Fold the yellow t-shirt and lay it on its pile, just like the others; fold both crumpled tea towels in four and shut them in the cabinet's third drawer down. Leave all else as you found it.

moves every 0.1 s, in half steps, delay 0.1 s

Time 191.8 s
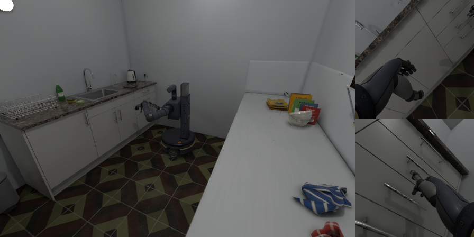C524 R373751947417538541466407517000t564596580i521565621m505584611r487576622l475539563e484709933 L364703779473594519568533435060t515491624i521416625m504415625r488415622l472413610e417689680

R456514524499500502500i500504503l501499494
R468512518i500505502l501498495
R480510511i500505502e477504492
R486508507i499505502l500499498e481502494
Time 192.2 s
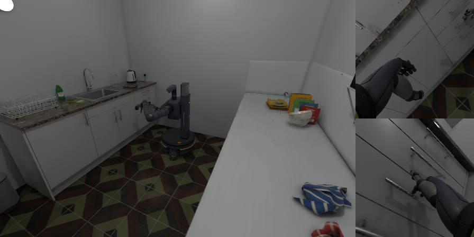C524 R365754952417537541467407517000t564596580i521571624m505584611r487576622l476537556e476712931 L364703779473594519568533435060t515491624i521416625m504415625r488415622l472413610e417689680

R486508507i500503501e479504493
R484510506e486508492
R486510507i500499500e486508492
R492514503
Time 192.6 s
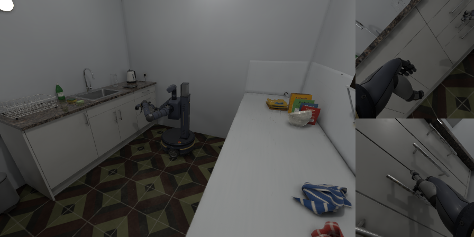C524 R362755953417537541467407517000t564596580i521574625m505584611r487576622l476537555e473713929 L364703779473594519568533435060t515491624i521416625m504415625r488415622l472413610e417689680

R497514501
R500516500
R500516500
R502516501
